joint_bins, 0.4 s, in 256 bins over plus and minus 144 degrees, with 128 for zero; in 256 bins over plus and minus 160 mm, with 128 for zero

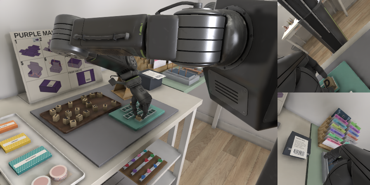R joints 107 43 -107 111 63 -68 76, 553 -135 1050, 0 0 -100, 100 0 0, 81, tips 13 -10 103, 18 89 104, 3 90 105, -11 90 102, -24 88 86. L joints 81 45 -111 100 117 -70 -108, 377 165 848, 2 -1 -100, 87 49 2, 12, tips 13 -22 104, 13 -56 105, 5 -38 53, -9 -36 47, -18 -35 43. Torso joints 749. Base. Camera -247 459 1275, 82 -37 -43, -37 -92 9

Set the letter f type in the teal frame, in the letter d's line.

128 128 128 128 128 128 128 255 128 128 128 128 128 128 128 128 128 128 128 128 128 128 128 133 135 126 133 126 134 140 43 128 129 128 128 128 128 128 129 135 128 129 133 128 130 131 128 128 128 128
